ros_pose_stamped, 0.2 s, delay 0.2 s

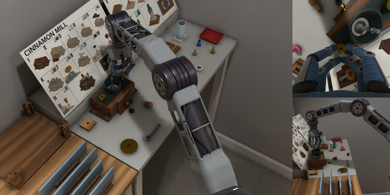R 940 -326 112, 3 -4 -100, 65 76 -1, 19, tips 18 -17 146, 18 18 146, -18 6 142, -18 -6 143. Camera 252 534 1194, 36 -55 -75, -83 -55 1
pose: {position: {x: 0.9396, y: -0.3264, z: 0.1119}, orientation: {x: 0.344, y: 0.939, z: -0.013, w: 0.021}}
gripper: {position: 0.0189}
thumb: {thumb_x: 0.0180, thumb_y: -0.0172, thumb_z: 0.1461}
index: {index_x: 0.0184, index_y: 0.0176, index_z: 0.1464}
middle: {middle_x: -0.0184, middle_y: 0.0058, middle_z: 0.1425}
ring: {ring_x: -0.0184, ring_y: -0.0059, ring_z: 0.1425}

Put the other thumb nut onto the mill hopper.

pose: {position: {x: 0.9388, y: -0.3262, z: 0.1058}, orientation: {x: 0.344, y: 0.938, z: -0.012, w: 0.030}}
gripper: {position: 0.0043}
thumb: {thumb_x: 0.0181, thumb_y: -0.0026, thumb_z: 0.1402}
index: {index_x: 0.0184, index_y: -0.0033, index_z: 0.1382}
middle: {middle_x: -0.0184, middle_y: -0.0021, middle_z: 0.1384}
ring: {ring_x: -0.0184, ring_y: 0.0021, ring_z: 0.1384}
